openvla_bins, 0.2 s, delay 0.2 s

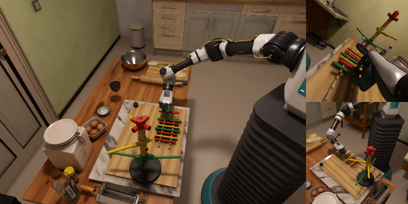R 92 70 1205, 0 91 41, -19 40 -90, 1, tips 17 35 106, 19 56 108, 7 45 63, -10 42 56, -22 42 51. Base. Camera 1712, -3 -73 -69

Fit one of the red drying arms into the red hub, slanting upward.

107 124 96 134 131 127 1 128 128 128 128 128 128 128 128 128 128 128 128 128 128 128 128 128 128
